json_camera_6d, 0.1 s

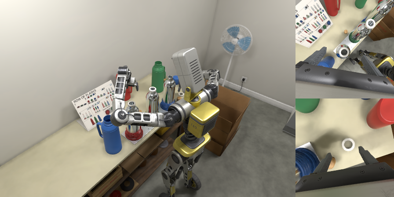R 355 -99 2034, -14 64 75, 78 -40 48, 84. L -131 -71 1372, 8 43 90, 98 12 -14, 110. Base. Camera 2106, 0 -77 -64
{"right": {"position": [0.355, -0.099, 2.034], "rotation": [-0.616, -0.651, 0.445, 0.776, -0.404, 0.484], "gripper": 0.084}, "left": {"position": [-0.131, -0.071, 1.372], "rotation": [0.169, -0.895, 0.412, 0.982, 0.120, -0.143], "gripper": 0.110}, "base": [0.000, 0.000, 0.000]}

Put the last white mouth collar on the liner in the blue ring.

{"right": {"position": [0.357, -0.083, 2.068], "rotation": [-0.540, -0.709, 0.453, 0.830, -0.360, 0.426], "gripper": 0.084}, "left": {"position": [-0.131, -0.071, 1.372], "rotation": [0.169, -0.895, 0.412, 0.982, 0.119, -0.144], "gripper": 0.110}, "base": [0.000, 0.000, 0.000]}
